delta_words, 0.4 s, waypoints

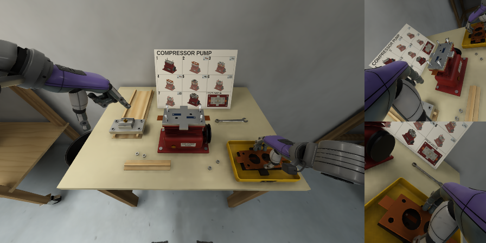R 302 431 210, 1 100 1, -5 -1 100, 56, tips 14 11 124, 21 81 125, 4 83 125, -12 75 121. L -197 229 232, 0 100 0, -68 -1 -73, 67, tips 15 10 123, 16 -102 125, 6 -43 74, -10 -41 66. Base. Head 0 48. Camera 476, 0 74 67, 100 0 0

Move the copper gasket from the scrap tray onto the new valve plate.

R left 13 up 138 away 5 tipaway 0 close 14t502522497i500488499m500493499r500500500 L right 0 open 1t500500500i500498499m500500500r500500499
